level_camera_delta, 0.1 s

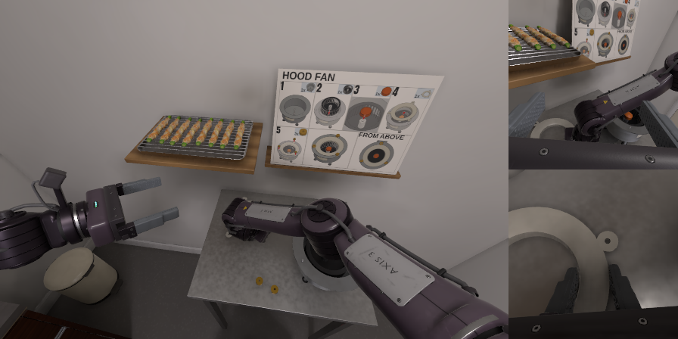R 36 749 416, 37 82 44, 77 -1 -64, 36. L -191 329 257, 80 22 56, 60 -14 -79, 110. Base. Head 0 44. Camera 776, 0 70 72, 100 0 0

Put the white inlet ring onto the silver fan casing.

R501487499500498500464 L500500500500500500500 B500500500
